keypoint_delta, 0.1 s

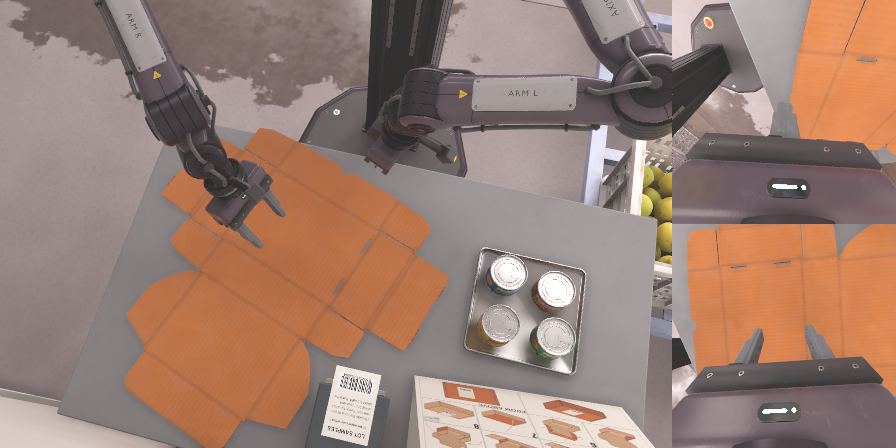R -143 1024 394, 39 88 -26, -54 0 -84, 60. L 66 1025 528, -18 98 11, -55 0 -84, 0. Base. Camera 1119, -2 93 36, 100 2 0

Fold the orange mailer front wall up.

R500514500499500500499500500 L501514500 B500500500
